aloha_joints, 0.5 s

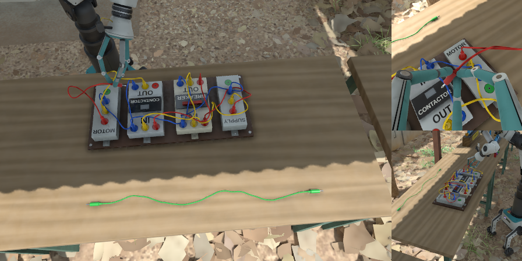R joints 128 28 -121 130 92 -103 -65, 513 -223 161, 22 -64 -74, -87 21 -44, 5, tips 0 -15 199, 5 3 198, -5 4 198. Torso joints 281. Base. Camera 1071 -445 876, -30 33 -90, 76 65 -2
[2.237, 0.492, -2.108, 2.276, 1.607, -1.796, -1.140, 0.03, 0.000, -0.015, 0.199, 0.005, 0.003, 0.198, -0.005, 0.004, 0.198, 0.281, 0.000, 0.000, 0.000]

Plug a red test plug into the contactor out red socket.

[2.216, 0.026, -2.243, 2.129, 1.559, -1.832, -1.719, 0.03, 0.000, 0.001, 0.193, -0.010, -0.010, 0.191, 0.009, -0.008, 0.191, 0.281, 0.000, 0.000, 0.000]
